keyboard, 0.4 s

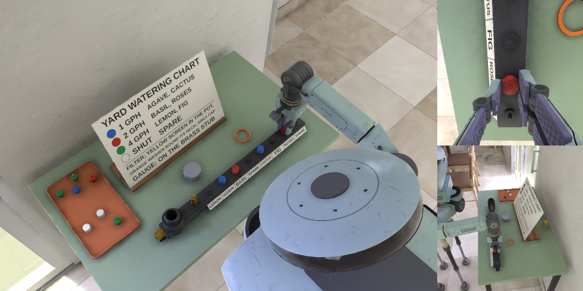R 221 1081 749, 0 100 0, -67 0 75, 22. Base. Camera 1160, 0 85 53, 100 0 0

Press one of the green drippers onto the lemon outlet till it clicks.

> r4 z10
